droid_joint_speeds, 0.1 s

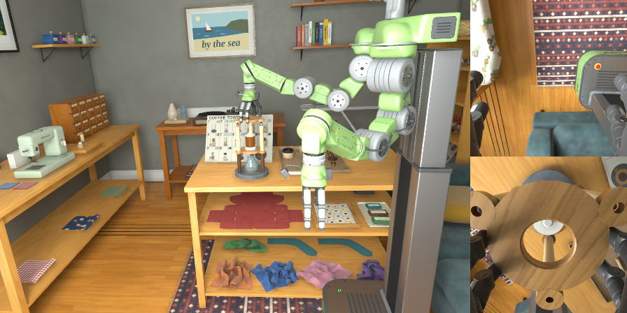R joints 21 34 61 18 117 150 -145, 586 -399 317, 0 0 -100, -46 -89 0, 111, tips 18 -65 148, 18 63 147, -18 57 148, -18 -57 148. L joints 48 -24 82 60 74 -164 116, 325 476 218, 1 0 -100, 0 -100 0, 126, tips 18 74 147, 18 -74 147, -18 -74 147, -18 74 147. Torso joints 758. Base. Camera 394 1386 685, 15 -94 -31, -99 -14 -5

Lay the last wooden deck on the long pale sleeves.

[0.00, -0.06, -0.03, 0.06, 0.04, -0.05, 0.04, 0.24, 0.000, 0.000, 0.000, 0.000, 0.000, -0.010, 0.000, 0.000, 0.000, 0.000, 0.000, -0.010, 0.00, 0.00, 0.00, 0.00, 0.00, 0.00, 0.00, 0.00, 0.000, 0.000, 0.000, 0.000, 0.000, 0.000, 0.000, 0.000, 0.000, 0.000, 0.000, 0.000, 0.000, 0.000, 0.000, 0.00]
